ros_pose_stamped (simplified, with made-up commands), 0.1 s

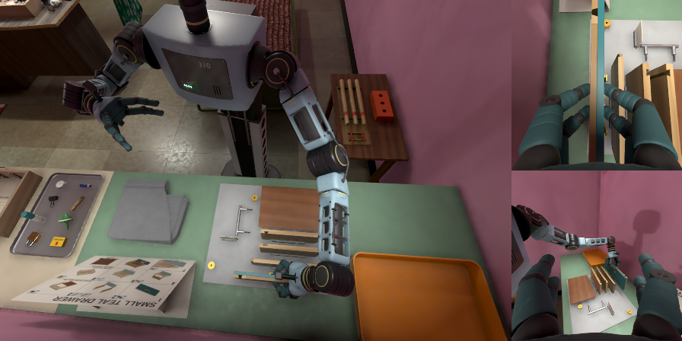R 328 -68 495, 12 99 -7, 99 -12 3, 112, tips 19 -66 131, 19 66 131, -19 66 131, -19 -66 131. L 538 391 172, 13 -48 -87, -97 -25 0, 11, tips 19 14 130, 19 -13 131, -19 -13 131, -19 14 131. Base. Camera 584 374 947, -43 -21 -88, -34 94 -6
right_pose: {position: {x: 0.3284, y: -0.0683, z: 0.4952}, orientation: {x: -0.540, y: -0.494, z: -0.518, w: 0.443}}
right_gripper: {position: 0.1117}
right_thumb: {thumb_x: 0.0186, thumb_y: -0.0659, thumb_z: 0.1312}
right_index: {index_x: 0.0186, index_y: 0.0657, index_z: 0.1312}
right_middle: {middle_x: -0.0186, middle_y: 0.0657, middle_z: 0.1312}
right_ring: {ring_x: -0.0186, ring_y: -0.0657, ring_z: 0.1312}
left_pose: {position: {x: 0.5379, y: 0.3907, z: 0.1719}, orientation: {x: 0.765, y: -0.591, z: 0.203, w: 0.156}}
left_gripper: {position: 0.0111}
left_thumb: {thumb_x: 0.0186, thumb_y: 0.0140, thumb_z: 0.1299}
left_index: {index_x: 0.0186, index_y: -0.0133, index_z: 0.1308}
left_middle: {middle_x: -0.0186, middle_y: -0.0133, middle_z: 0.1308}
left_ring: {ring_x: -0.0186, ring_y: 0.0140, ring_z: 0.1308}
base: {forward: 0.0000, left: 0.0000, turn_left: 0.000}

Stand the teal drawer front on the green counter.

right_pose: {position: {x: 0.3282, y: -0.0686, z: 0.4952}, orientation: {x: -0.539, y: -0.494, z: -0.519, w: 0.443}}
left_pose: {position: {x: 0.5372, y: 0.3902, z: 0.2360}, orientation: {x: 0.764, y: -0.591, z: 0.204, w: 0.158}}
left_gripper: {position: 0.0000}
left_thumb: {thumb_x: 0.0186, thumb_y: -0.0100, thumb_z: 0.1169}
left_index: {index_x: 0.0186, index_y: 0.0231, index_z: 0.1061}
left_middle: {middle_x: -0.0186, middle_y: 0.0231, middle_z: 0.1061}
left_ring: {ring_x: -0.0186, ring_y: -0.0231, ring_z: 0.1061}
